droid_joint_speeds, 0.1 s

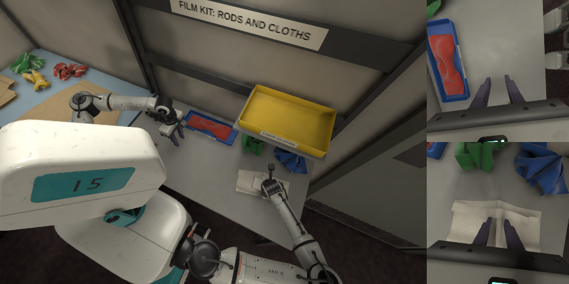R joints 91 80 -110 120 66 -56 40, 448 -353 17, 37 5 -93, 14 -99 0, 36. L joints 100 35 -97 103 -80 83 -24, 443 113 127, 0 -9 -100, -100 1 0, 40. Torso joints 326. Base. Camera 77 -259 973, 44 22 -87, 43 -90 -1

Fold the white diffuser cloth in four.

[0.00, -0.02, 0.01, -0.02, 0.02, 0.00, -0.01, 0.80, 0.00, 0.00, 0.00, 0.00, 0.00, 0.00, 0.00, 0.69, 0.000, 0.000, 0.000, 0.00]
